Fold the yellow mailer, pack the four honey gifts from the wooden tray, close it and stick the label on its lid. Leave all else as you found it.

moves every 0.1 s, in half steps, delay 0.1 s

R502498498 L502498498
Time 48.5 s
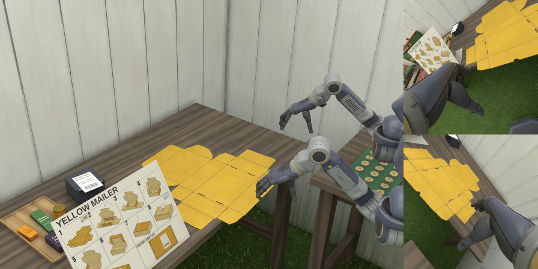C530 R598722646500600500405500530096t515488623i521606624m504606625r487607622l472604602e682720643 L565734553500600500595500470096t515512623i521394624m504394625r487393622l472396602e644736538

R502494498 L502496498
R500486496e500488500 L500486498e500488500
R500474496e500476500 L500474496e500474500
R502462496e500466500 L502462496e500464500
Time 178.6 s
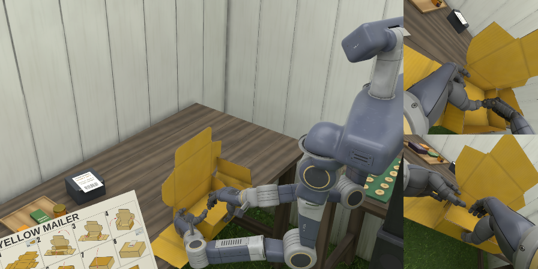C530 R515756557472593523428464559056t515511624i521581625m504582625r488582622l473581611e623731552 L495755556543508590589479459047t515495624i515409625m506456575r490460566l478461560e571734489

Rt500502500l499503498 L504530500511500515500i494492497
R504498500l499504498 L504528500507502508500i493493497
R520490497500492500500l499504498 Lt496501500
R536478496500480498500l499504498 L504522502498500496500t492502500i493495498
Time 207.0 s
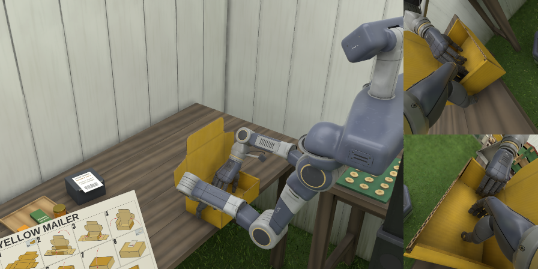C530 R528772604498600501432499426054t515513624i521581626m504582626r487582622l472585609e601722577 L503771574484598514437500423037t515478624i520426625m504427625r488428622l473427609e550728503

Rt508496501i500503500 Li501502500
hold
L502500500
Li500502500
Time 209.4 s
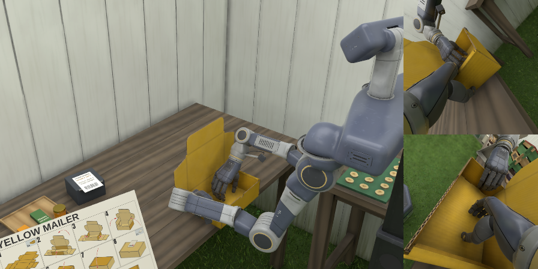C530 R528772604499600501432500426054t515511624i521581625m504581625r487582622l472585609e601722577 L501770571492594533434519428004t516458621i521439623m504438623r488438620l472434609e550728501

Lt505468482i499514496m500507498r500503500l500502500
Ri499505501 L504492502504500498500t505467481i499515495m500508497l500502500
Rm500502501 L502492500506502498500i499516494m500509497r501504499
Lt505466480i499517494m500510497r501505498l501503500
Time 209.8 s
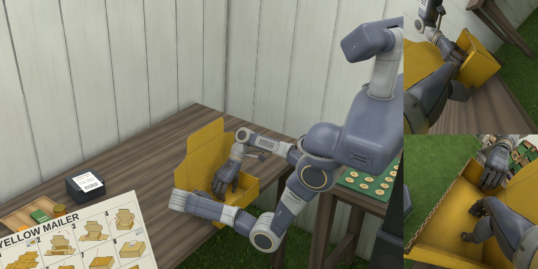C530 R528772604499600501432500426054t515512624i521581625m504581625r487582622l472585609e601722577 L501770571492594534434521428004t516458622i521439624m504439624r487438621l472435609e550728501

L502492502502500500500r501506498
Ri499505500 Lr500505498l501503499
Lm501509496l501503499
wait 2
Rt507494500 L506498504499494516500
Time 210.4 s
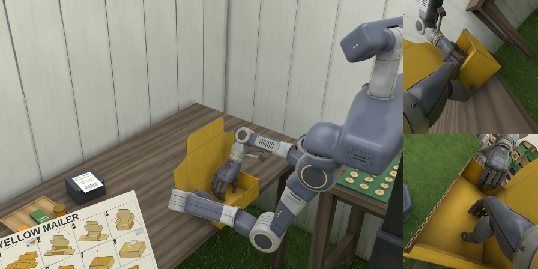C530 R528772604499600501432500426054t515513624i521582625m504582625r487582622l472585609e601722577 L501770571492593535433521429003t516458622i522440624m504439624r488439621l472436609e550728501

L510502507496490532500
L512508507498490536500
Ri499506501 L512514507504490536500
L510518505510492533500
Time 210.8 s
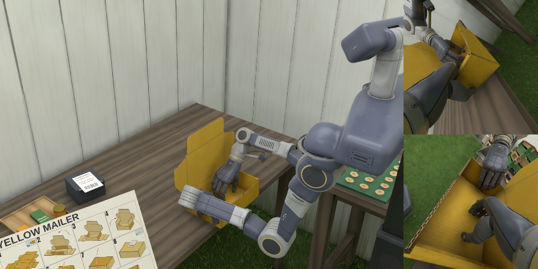C530 R528772604498600501432499426054t515512624i521581625m504582625r487582622l472585609e601721577 L501770571473591532435507425003t516458622i522440624m504440624r488439621l473438609e558731497

L508524502512496527500
Rt508495501m500502500 L508526502513500521500t505466480r501505498
R516546497498500494500 L506530502511500517500t505464479i498517493r500504499l500501500
R514546497 L506532502509502513500
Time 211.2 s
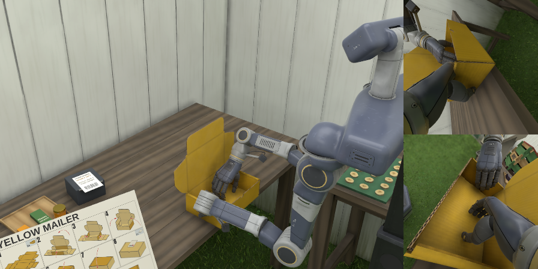C530 R528772604498600501432499427054t515512624i521582626m504582625r487582622l472585609e601721577 L502770571454581537437501422003t516458623i522440624m504440624r488439621l473438609e567734491

R514546497 L506534502509504511500
Rt509494501m500499500
Ri500505500
Rt509493501
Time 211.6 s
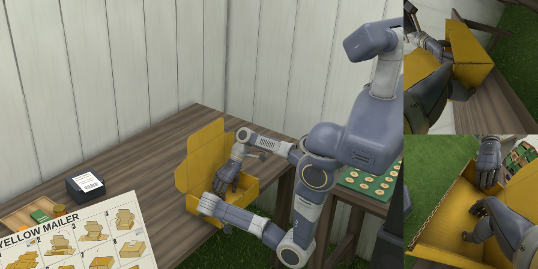C530 R528772604498600500432499426054t514513624i520582626m504583625r487582622l472585609e601721577 L502771571452579538439500421003t516459623i521441624m504440624r487439621l473439609e569734490

Rm500499500
Lt504471485i499512495m500507497l500501500
Rm500499500 L504534504t501490496i500504498m500502499r500501500
L504536504t500501500i500499500m500499500r500499500l500499500
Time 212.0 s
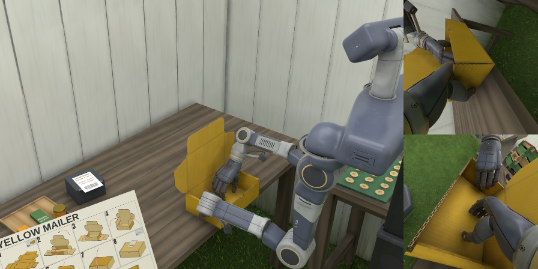C530 R528772604498600501432499426054t515513624i520582625m504583625r487582622l472585609e601721577 L502771571452579538439500421004t516459623i521441624m504440624r487439621l473439609e569734490

Rt510492500i501504500m500498500 L504538502t500502500i500498500m500498500r500498500l500497500
Lt500502500i500496501m500496500r500496500l500496500
Lt500502499i500495500m500495500r500495500l500495500
Rt509492501 Lt500516500i500487501m500488501r500488500l500489500
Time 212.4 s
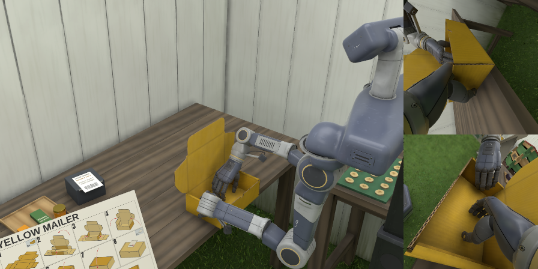C530 R528772604498600501432499426054t515513624i521582625m504582625r487582622l472585609e601721577 L502771572452578539438501421010t515463624i521438624m504438624r487437621l473436609e569734490

Lt500528500i500479501m500482501r500481501l499483501
Lt500523500i500484501r500487501l500484500
Lt500511500i500493500m500493500r500493500
L502524498t500501501m500498500
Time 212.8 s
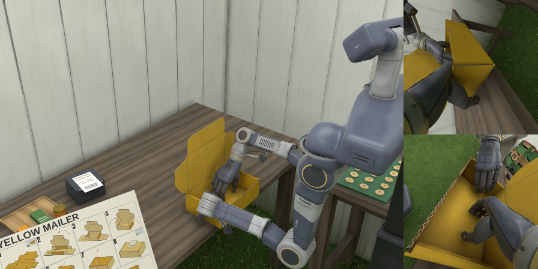C530 R528772604498600501432500426054t515513624i521582625m504582625r487582622l472585609e601721577 L502771572452578539438501422052t515487624i521419625m504420625r487419622l472419610e569734490

L502502498l500499500
L500470500504504506500
Ri500504501 L500434500500502500500
Ri500504501 L498410504493502490500
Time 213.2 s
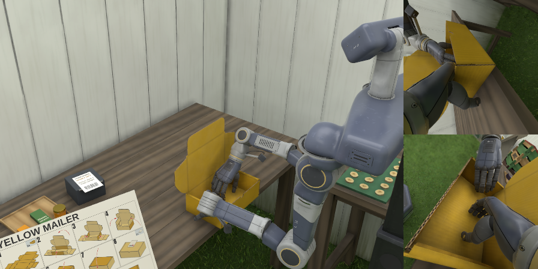C530 R528772604499600501432500426054t516512624i522582625m504581625r487582622l472585609e601721577 L502768572451578539437500422055t515488625i521418625m504418625r487418622l473415609e569734490

Rt507493501 L496404508481502477500
L494428508479500477500
Rt507493500m500501500 L496470504
hold
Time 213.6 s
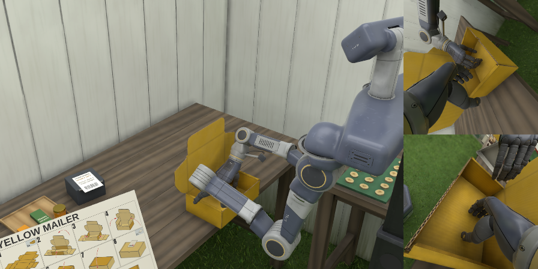C530 R528772604499600501432500426054t516512625i522581626m504581625r487582622l472585609e601721577 L502749572462587531437500423055t515488625i521418625m504418625r487418622l473416609e558731497

Rt506493500i499505500
Rm500501500
hold
Rt506493501
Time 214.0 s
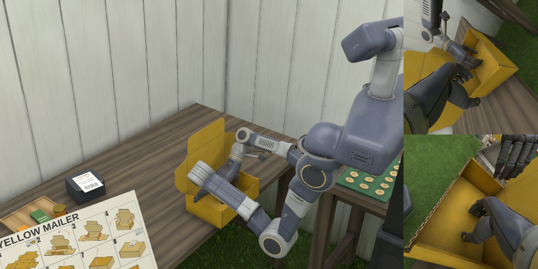C530 R528772604499600501432499426054t515512624i521582625m504581625r487582622l472585609e601721577 L502749572463588530437500423055t515488625i521418625m504418625r487418622l473416609e557731498

L502502504
Ri499505501m500501501
Rt505493501
L500502502
hold
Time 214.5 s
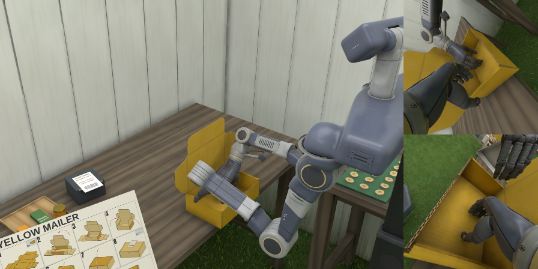C530 R528772604499600501432499426054t515512624i521582626m504581625r487582622l472585609e601721577 L502749572463588530437500423055t515488625i521418625m504418625r487418622l473416609e557731498

R516544497500502498500i499505500 L500494494504496496500
R514532497502506502500m501502500 L506460462519486489500
R510522503506510504500 L513428429531476484500
R499520516506508506500t505492500m500501500 L518414413537472482500
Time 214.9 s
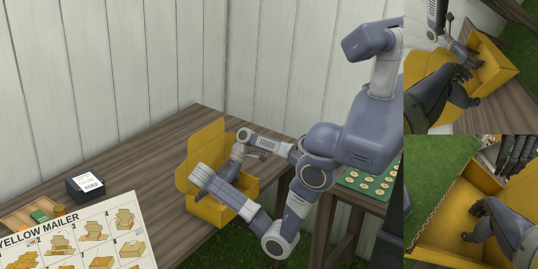C530 R528772604497600502431499427054t515513624i521582626m504582626r487582622l472585609e602722576 L503745568465587534440507420055t515488625i521418625m504418625r487418622l473416609e560732495

R490520531507504508500m500499500 L520410411539472480500
R479522553509500513500t497502500i500497500 L519412415539472480500
R467522572513500517500t492512499i500491499m500497499 L519414417539470480500
R461522578515500519500t490521498i500487499m500495499 L519416417539470480500
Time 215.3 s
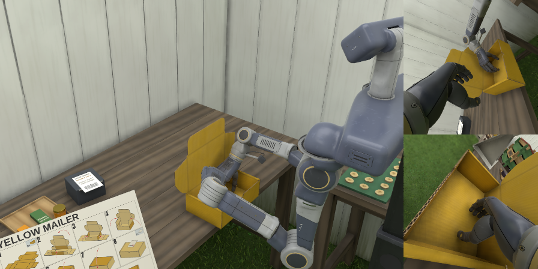C530 R524772609492599507429499430059t527511624i521586626m504582626r487582622l472585609e601721578 L507725549467579552461539416055t515488625i521418625m504418625r487418622l473416609e572734488

R461522578513500519500t491520497i500488499m500494499 L517416419539472480500
R459522576513498521500t492507500i500495500m500498500 L517416419539472480500
R461522574513500519500t496496501i500498500m500501500 L517416417539472480500
R470520564513500515500t498490502i500502501m500503500 L517414417539472480500
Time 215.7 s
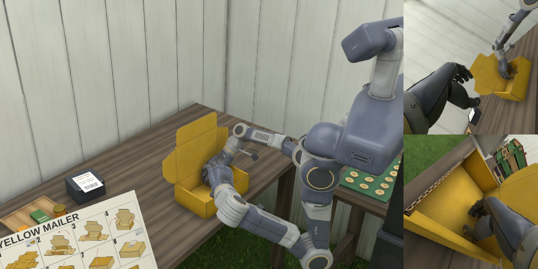C530 R514772625479596517430497429031t518530622i521575624m504577624r487582622l473584609e596715587 L511706531464566566487567427055t515488625i521418625m504418625r487418622l473416609e582734486

R481518549511500509500t498488502i500503501 L517422425537474482500
R492506526508502504500t498486502i500504501 L511454459523486489500
R504484504t499488502i500503501m500501501 L503486490506496494500
R511438489t500491502e504520462
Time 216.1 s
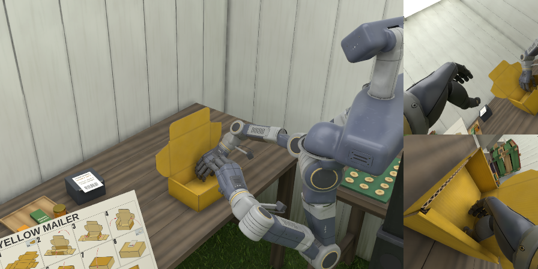C530 R509772635471593523430496429040t515523623i521578625m504580624r487582622l473585609e593710593 L515690516459553574507583444055t515488625i521418625m504418625r487418622l473416609e585734487

R516392475t500493500i500503500m500502500 L502500498
R528378466502500502500t500496500
R539386460504498502500
R554414445506498504500
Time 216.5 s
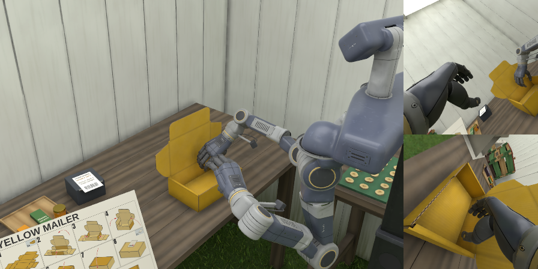C530 R512753631471593524429496429053t515513624i521581625m504582625r487582622l472585609e595715585 L514690517460554574508583444055t515488625i521418625m504418625r487418622l473416609e585734487

R567438430510500507500
R577454417511500509500
R584462409513498511500e586552439
R586466407513498513500
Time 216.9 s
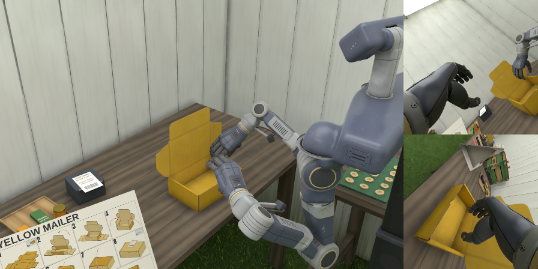C530 R525738616466589530430497429054t515512624i521582625m504582625r487582622l472585609e606725574 L514690517460554574508583444055t515488625i521418625m504418625r487418622l473416609e585734487

R586466407513498513500
R584468407513498511500
R578470415511498511500 L502500500
R549480447508498506500
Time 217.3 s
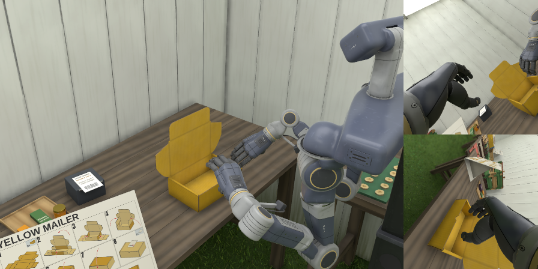C530 R543730597457581539431499428054t515512624i521582625m504582625r487582622l472585609e630734565 L514690517460554574508583444055t515488625i521418625m504418625r487418622l473416609e585734487

R519492481
hold
hold
hold
